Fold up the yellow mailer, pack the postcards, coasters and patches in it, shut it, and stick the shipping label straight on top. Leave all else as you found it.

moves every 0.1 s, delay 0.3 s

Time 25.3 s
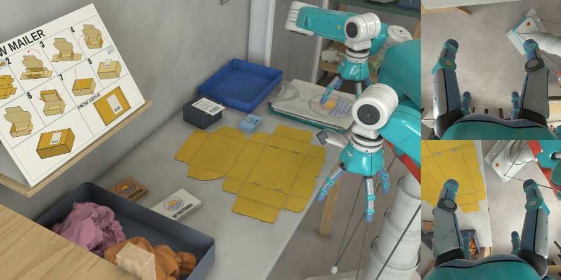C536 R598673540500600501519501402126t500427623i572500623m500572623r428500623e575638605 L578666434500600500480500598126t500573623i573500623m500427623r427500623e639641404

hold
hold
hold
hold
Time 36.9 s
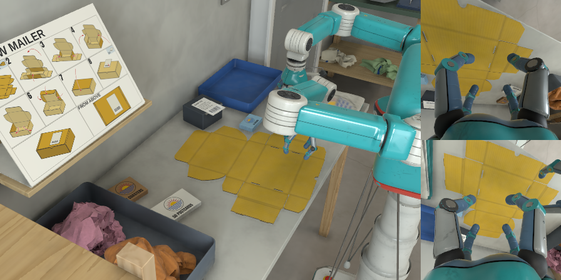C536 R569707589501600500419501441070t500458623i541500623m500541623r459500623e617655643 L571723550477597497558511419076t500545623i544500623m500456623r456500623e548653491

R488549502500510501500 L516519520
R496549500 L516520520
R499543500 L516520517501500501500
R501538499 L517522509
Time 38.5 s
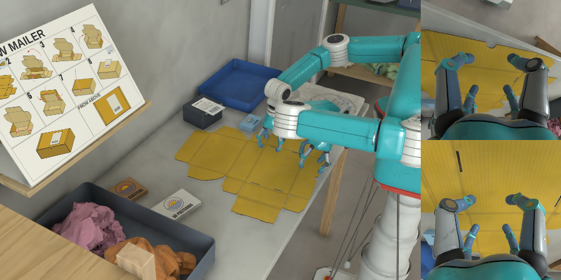C536 R559749591500600500407500463070t500458623i541500623m500541623r459500623e614679635 L588749563477597497558512419076t500545623i544500623m500456623r456500623e557672512

hold
R500511499 L497511499
R500524499 L495523499500499500500
R500528499 L497523499
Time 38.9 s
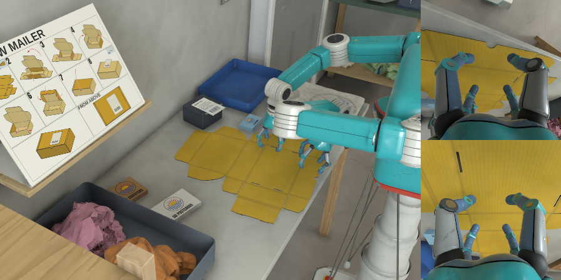C536 R559749590500600500407500463070t500458623i541500623m500541623r459500623e614679635 L588749563477597497558512419076t500545623i544500623m500456623r456500623e557672512

R500524500 L500517500
R501516499 L501512499
R501510499 L501508499
R501507500
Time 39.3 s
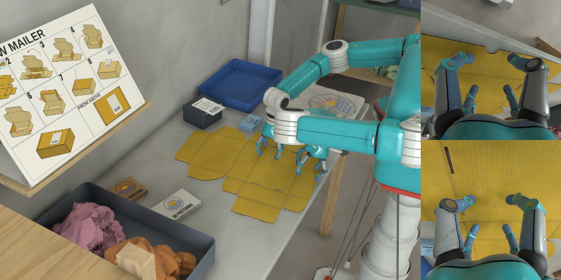C536 R558759590500600500407500462070t500458623i541500623m500541623r459500623e614684632 L586757563477597497559511420076t500545623i544500623m500456623r456500623e558677512

R501509500e499502497 Li503500502
R501510500 Li504500502
Li505500502
Li506500502
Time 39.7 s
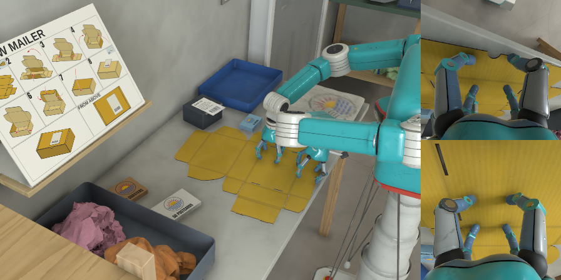C536 R558762590500600500407500463070t500458623i541500623m500541623r459500623e614687630 L586759563477597498559512420076t500545623i542500622m500456623r456500623e558679511

Ri501500501 Li507500502
R501510500r499500501
R501512500m500501501 Li508500503
R501513500i501500502
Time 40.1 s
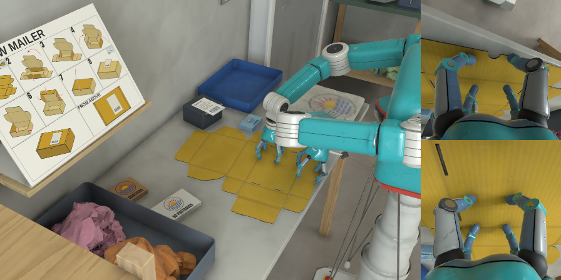C536 R558762590500600500407500463070t500458623i541500622m500541623r458500622e614686630 L586759563478597498559512420076t500545623i542500622m500456623r456500623e558679511

R501514500r499500502 Li509500503
L498505498i510500502
Li511500502
Li512500501
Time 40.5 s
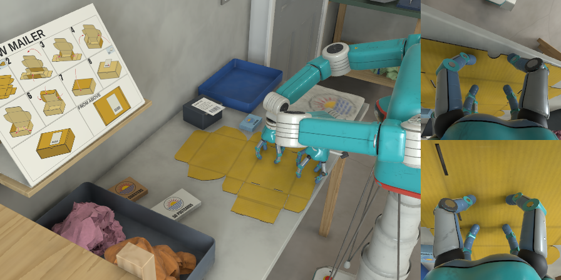C536 R558762590500600500407500463070t500458623i541500623m500541623r458500623e614686630 L587759563478597499559512420076t500545623i541500623m500456623r456500623e558679511

R501515500
Li513500501
Li513500501
Li514500501
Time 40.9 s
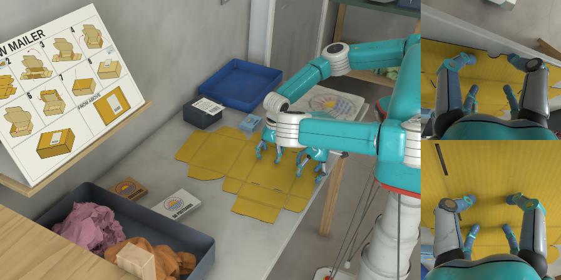C536 R558762590500600500407500463070t500458623i541500623m500541623r459500623e614686630 L586759563478597499559512420076t500545623i542500623m500456623r456500623e558679511

Rm500502501 L499505498
L500502498i515500501
Ri502500502 L501499497
L507498496
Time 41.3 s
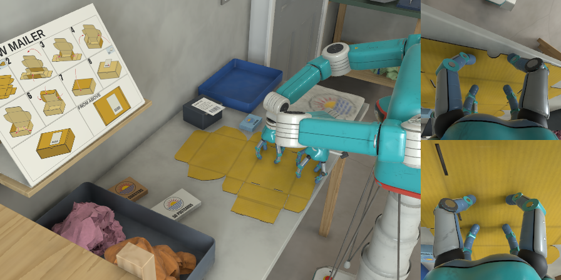C536 R558762590500600500407500463070t500458623i541500623m500541623r459500623e614686630 L586759563478597499559512420076t500545623i542500623m500456623r456500623e558679511

Rt500501501 L511499495i512500500
Rr498500502 L511501495e504500506
L509502495i503500499
L503502499i492500499
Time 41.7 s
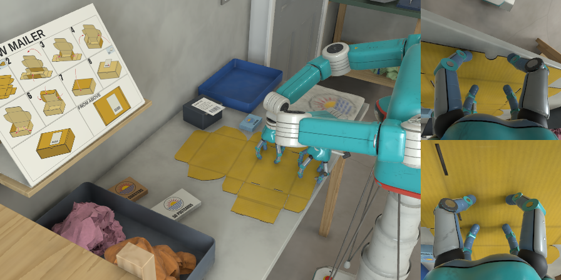C536 R558762590500600500407500463070t500458623i541500623m500541623r459500623e614686630 L589758562477597498559512420076t500545623i551500624m500456623r456500623e558679511

L497503501i490500499
Rm500503500 L492503502i489500500
L490502503i491500500
L492501502i493500500
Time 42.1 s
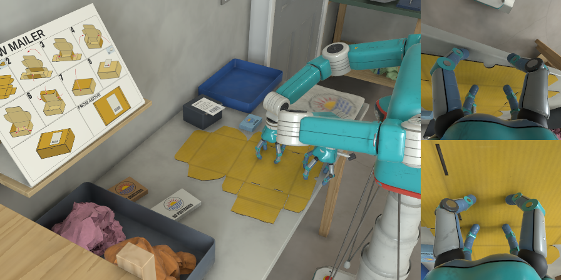C536 R558762590500600500407500463070t500458624i541500623m500541623r459500623e614686630 L592759561477597498559512420076t500545623i553500623m500456623r456500623e559679513

Rt500501500i503500502 L495501501i494500500
hold
Rm500501500 Li493500500
hold
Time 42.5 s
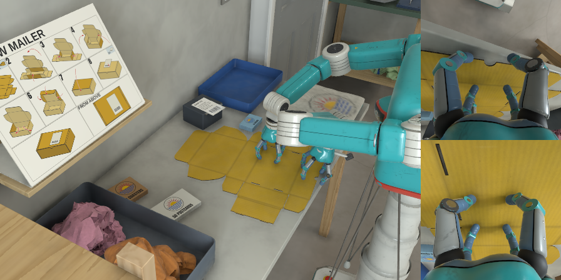C536 R558762590500600500407500463071t500458624i541500623m500543623r459500623e614686630 L590760561477597497558511420076t500545623i547500623m500456623r456500623e559679512

Rm500499500r497500501 L493499502499499503500
Rt500501499 L492498503499500506500i493500501
L492496504500500510500i492500501
L493495503502500514500i491500501
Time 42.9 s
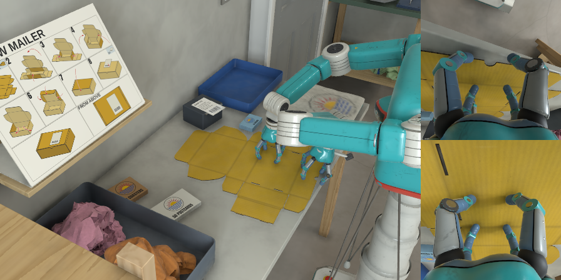C536 R558762590500600500407500463072t500458624i541500623m500543623r459500623e614686630 L590760561477597497558511419076t500545623i547500623m500456623r456500623e559679512

Rt500499500i505500502m500499500 L494494503503499515500i489500500
Rm500499500 L494492503503499514500
Ri506500502 L494489504502499512500i487500499
R502515501500501499500r500500502 L492487505502498511500i486500499
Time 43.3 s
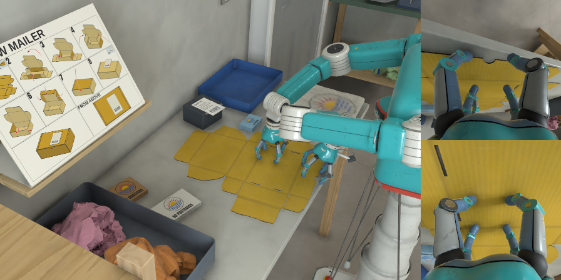C536 R558762590499600500407499462070t500459623i540500623m500543623r457500623e614686630 L590758561464593498554519418076t500545623i549500624m500456623r456500623e561678517

Ri507500502 L489486506i485500499
Rt500499501 L487485506i485500499
R503516501i508500502 L482484507501497498500i484500499e492486494
Rr501500501 L480486509500497495500
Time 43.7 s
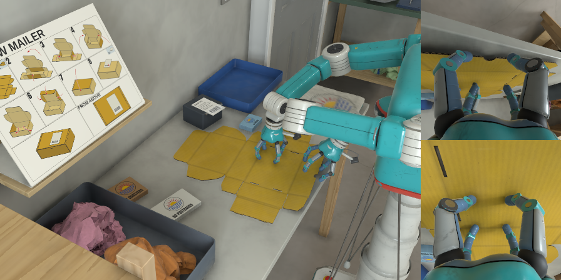C536 R558762590499600500407499463070t500459623i540500623m500542623r456500623e614686630 L590754562451587500549528418076t500545623i548500623m500456623r456500623e565676522

Rr502500501 L482491507i484500498
Ri509500502 L486497505501496501500i484500499
Li484500499
Ri510500501r503500501
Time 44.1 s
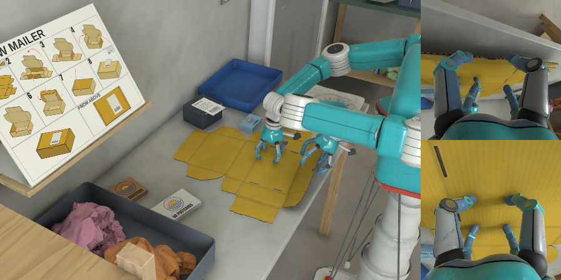C536 R558762590499600500407499463070t500459623i540500623m500542623r456500623e614686630 L587748563457590499551524417076t500545623i547500623m500456623r456500623e562671520

L491501501
Ri511500501 L500499497500497500500
Rt500498500r504500501 L510498492499497498500
L517506488499498496500i502500501
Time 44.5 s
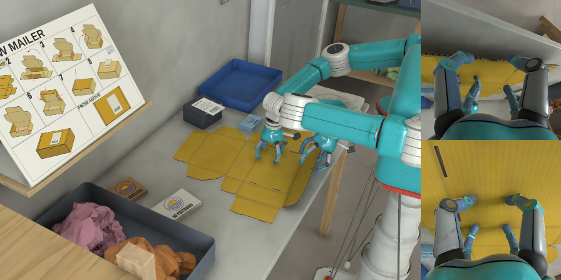C536 R558762590499600500407499463070t500459623i540500623m500542623r457500623e613686630 L587747564457591500552524418076t500545623i545500622m500456623r456500623e561670519

Ri511500501 L515517486499499496500i510500501
Ri511500502r504500501 L507525491499499497500i511500501
Ri512500502 L500526498i508500500
Rr504500501 L494516503500500501500
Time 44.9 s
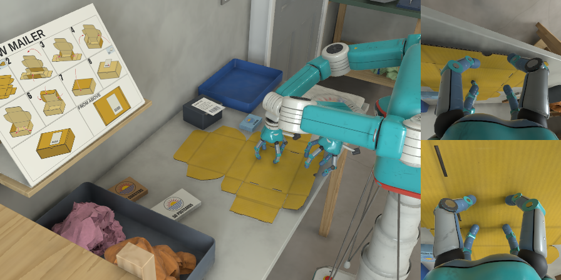C536 R558762590499600500407499463070t500458623i541500623m500542623r457500623e613686630 L592749560461592498555521419076t500545623i535500623m500456623r456500623e561672518

L490506504501501503500
Rr504500501 L488498505501501504500
Rt500499501i512500502 L487494506500501504500e500489504
Rr505500501 L486489508500507502500e496484500
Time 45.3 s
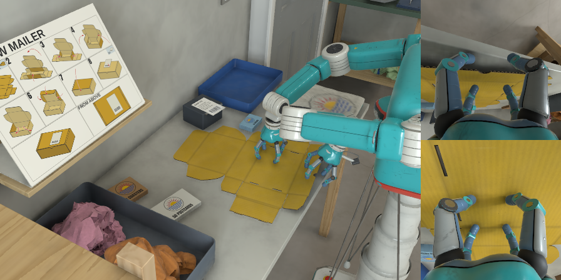C536 R558762590499600500407499463070t500458623i541500623m500542623r458500623e614686630 L592758559461592498555521419076t500545623i544500623m500456623r456500623e562679518

L484485508501513500500
Ri513500502 L478486497506516497500
L473488485509517495500i497500500
L470488480507511496500i496500500
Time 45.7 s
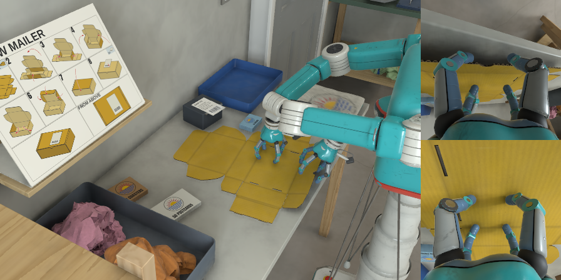C536 R558762590499600500407499463070t500458623i541500623m500542623r458500623e614686630 L587756561457590500550523416076t500545623i546500623m500456623r456500623e562675518

L468488483503505498500i498500500m500502500r502500500
L466490488500502498500t500495499i493500499m500507499r507500499
Rr505500501 L465492492499500497500t500491499i488500499m500512499r512500499
L464498499497499495500t500493499i489500499m500509499r509500499e494488481
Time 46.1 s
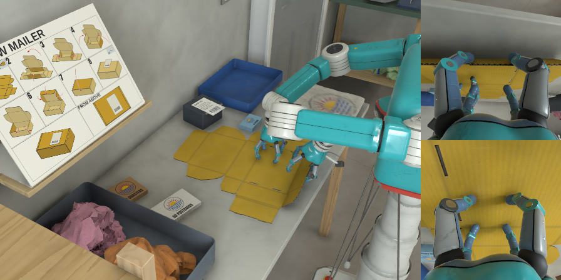C536 R558762590500600500407500463070t500458623i541500623m500542623r458500623e614686630 L576750555464591518532531410077t500546623i546500623m500456623r456500623e552667503

Ri514500501 L465505506496500493500t500497500i495500500m500503500r503500500e497491490
L472510507497500494500t500501500i500500501m500497500r497500500
L479511505498500497500t500503501i501500501m500495501r495500501
Rt500498500r505500501 L486511504499500498500t500501500m500494501r494500501
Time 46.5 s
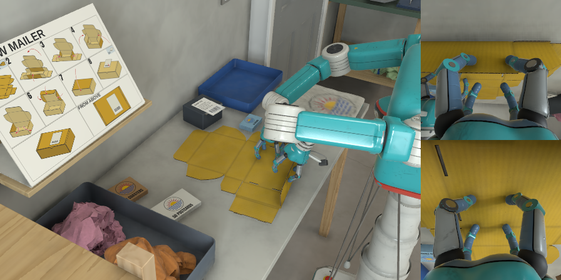C536 R557762590500600500407500463070t500458623i541500623m500542623r458500623e614686630 L563748553470594516533526409062t500540623i541500623m500465622r465500622e548661491

L490509503499500498500t500497500i495500499m500499500r499500500
L496504500i495500500m500503500r503500500
L502499497499499499500
L511494492498499497500i496500500m500502500r502500500
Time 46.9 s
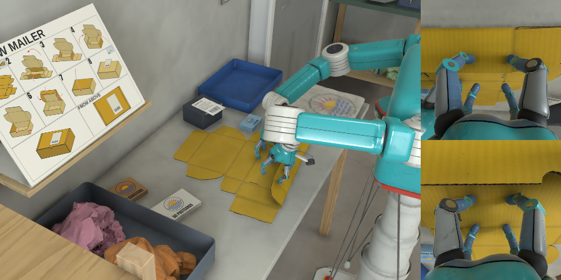C536 R557762590500600500407500463070t500458623i541500623m500542623r458500623e613686630 L556751555476596514534522409069t500543623i543500623m500460623r460500623e548661490

L520490487497499495500
Rt500499501 L522494482497500493500t500504500i502500500m500493500r493500500
L518501477496500491500t500499500i499500500m500500501r500500501
L508505472495501492500t500499500m500501500r501500500e497499483
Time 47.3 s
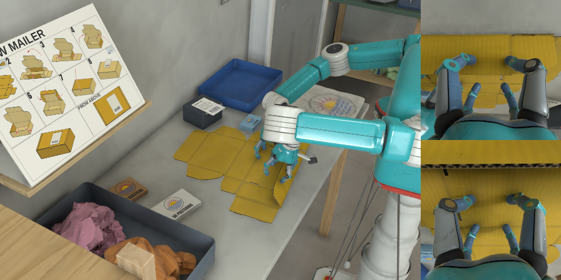C536 R557762590499600500407499463071t500458623i542500623m500542623r459500623e614686630 L560750552480597512536519408063t500539623i540500623m500463623r463500623e548661489

L498505468495502494500t500503500i503500500m500496500r496500500e496496476
L491504465495503495500t500505500i505500500m500494500r494500500e497496473
Rr503500501 L486503462495504495500e497495469
L484502462496504496500e500493470
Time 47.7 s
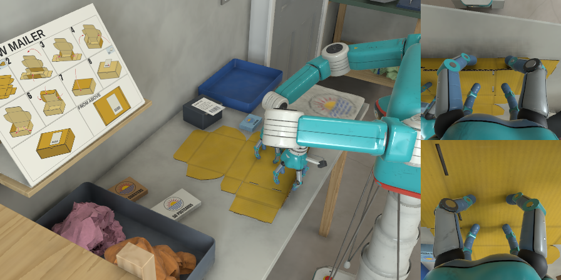C536 R557762590500600500407500463070t500458623i542500623m500542623r459500623e614686630 L566750542491599506536509407064t500540623i540500623m500462623r462500623e547659483

L486503465496503496500i501500500
L491501479497502498500
hold
Rt500499500i512500502 L499500500
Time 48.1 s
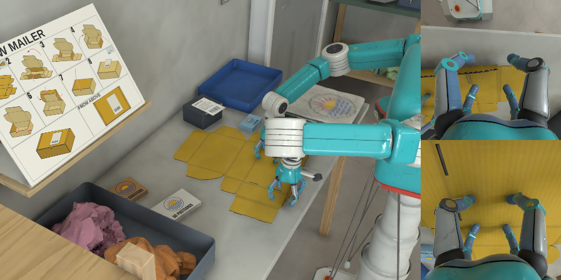C536 R557762590500600500407500463070t500458623i542500623m500542623r459500623e613686630 L561752525498600500531501405075t500545623i545500623m500456623r456500623e546657470

Rt500499500
Rt500499500r502500501
Rt500500499
Rt500501500 L498500501
Rt500500501 L497500501
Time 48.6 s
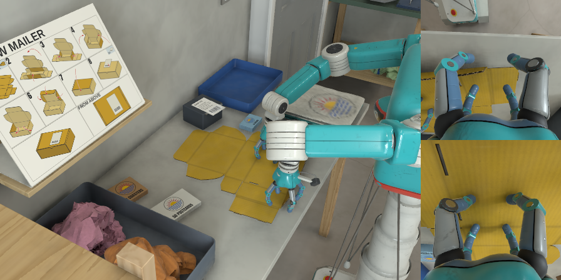C536 R557762590500600500407500463070t500458623i542500623m500542623r459500623e613686630 L560752521499600498530499405075t500545623i545500623m500456623r456500623e546656466

Rt500500501 L498500501
hold
hold
Ri511500501r501500501 L492509500501500499500t500504500i504500500m500495500r495500500
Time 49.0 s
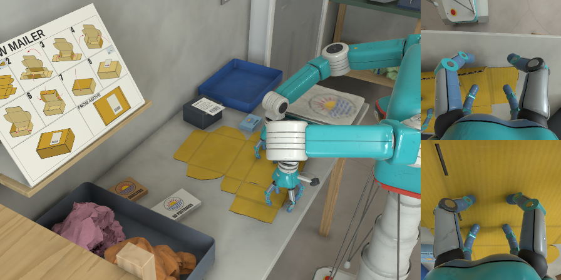C536 R557762591499600500407499463070t500458623i542500623m500542623r459500623e614686630 L559752521499600498530499405075t500545623i545500623m500456623r456500623e546656466

L484517501502501498500t500507500i507500500m500492500r492500500
L477509505
L473495512
L476489521i502500500
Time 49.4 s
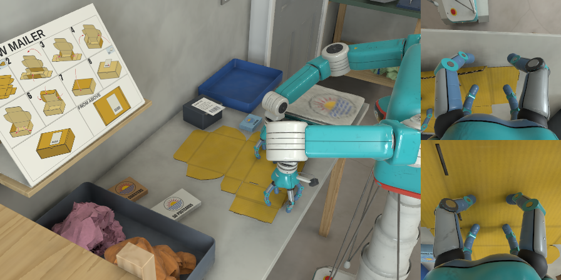C536 R557762591500600500407500463070t500458623i542500623m500542623r459500623e614686630 L558754521499600499530499405077t500545623i545500623m500455623r455500623e546657466

Rt500500499 L484489527
Rr500500501 L494490532i501500500
L503493534e501501529
L513497531e502501529
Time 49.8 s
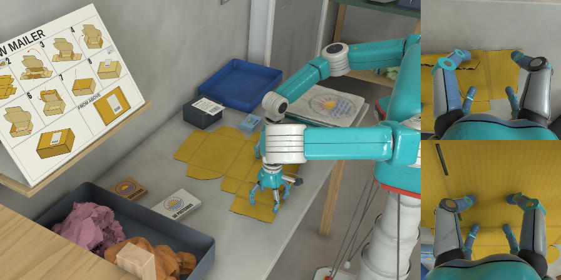C536 R557762591500600500407500463070t500458623i542500623m500542623r459500623e614686630 L548754526500600500529500404089t500551623i551500623m500449623r449500623e546659468

Rt500500501i510500502 L521500525e503503527
Rr500500502 L525502516
L525503508i502500500
L519502502
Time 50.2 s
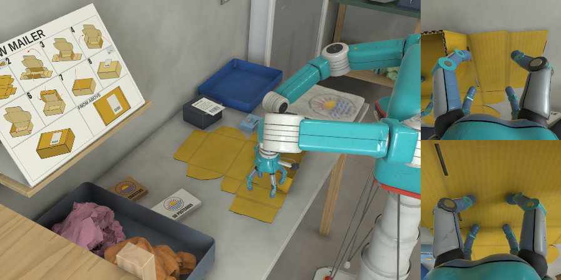C536 R557762591499600500407499463070t500458622i542500623m500542623r459500623e614686630 L549752539500600500529500404090t500551623i551500623m500448623r448500623e546659479

L510501499
Rr499500502 L499499498
L489496497i503500500
L480491494
